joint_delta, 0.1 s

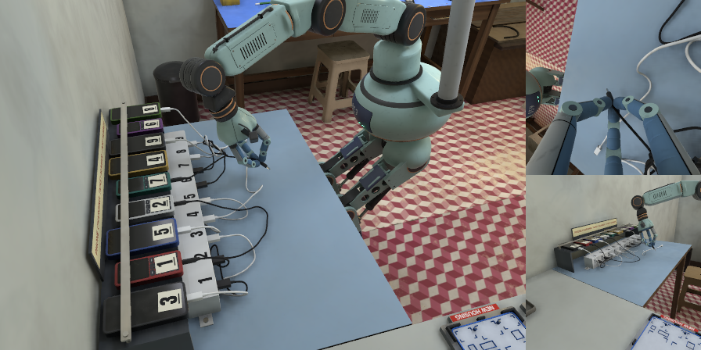R joints -27 57 39 11 95 37, 485 329 61, -43 8 -90, 89 -16 -44, 3, tips 0 -11 145, 7 4 146, -7 5 147. Torso joints 203. Base. Camera 655 1061 672, -18 -73 -66, -97 25 0

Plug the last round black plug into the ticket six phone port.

R500498504504497507497t500493504i494496497m503496497 B500500500
